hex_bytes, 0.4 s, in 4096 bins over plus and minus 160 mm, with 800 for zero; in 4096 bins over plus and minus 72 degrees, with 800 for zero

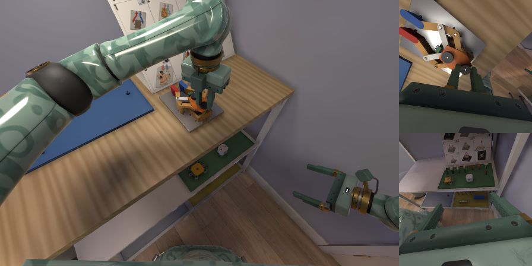R 349 537 180, -64 52 56, 65 -2 76, 110. L 14 339 342, 0 100 0, 87 0 -50, 24. Base. Camera 1234, 0 82 57, 100 0 0

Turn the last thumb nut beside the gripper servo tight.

8008008008008008000007F37FA8058008018CCFFF800800800
